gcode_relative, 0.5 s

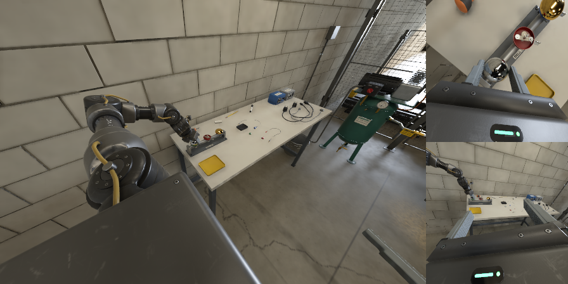R 413 -44 407, 31 95 -7, 88 -26 40, 110. L 393 681 89, 44 25 -86, 50 -86 0, 54. Camera 98 68 660, 44 61 -66, 81 -58 0

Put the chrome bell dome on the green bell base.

T1 G91 G1 X0.0 Y0.1 Z0.0
T2 G91 G1 X0.0 Y-0.8 Z0.7 A-0.1 B0.4 C-32.1 S47.9
